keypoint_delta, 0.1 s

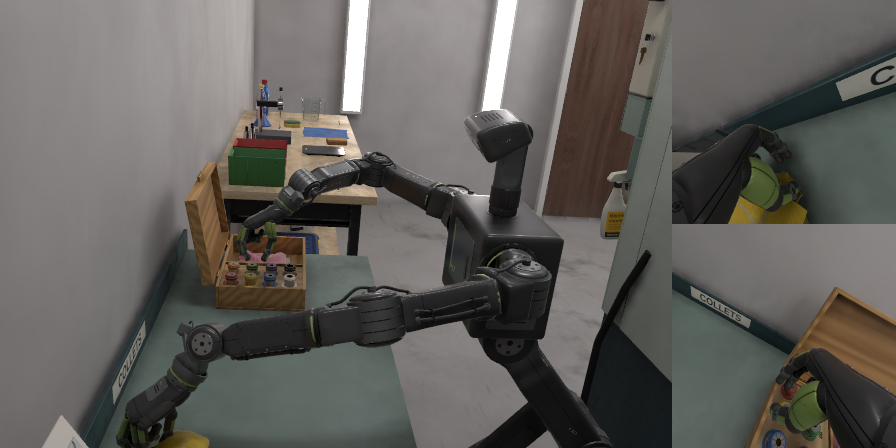R -165 633 1434, -5 98 -22, -99 -7 -8, 26, tips 15 26 124, 24 67 125, 6 67 125, -10 40 66, -22 39 59. L -285 770 884, -1 100 -1, 89 1 45, 32, tips 15 -23 124, 24 -70 125, 6 -70 125, -10 -40 66, -22 -39 59. Base. Camera 792, 2 35 94, 100 -7 0

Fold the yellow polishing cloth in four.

R500500500495500500504501501t500500500i500500500m500501500r500500500l501501499 L500500500500500500499500502t500500500i500500500m500500500r500500499l500500500 B500500500
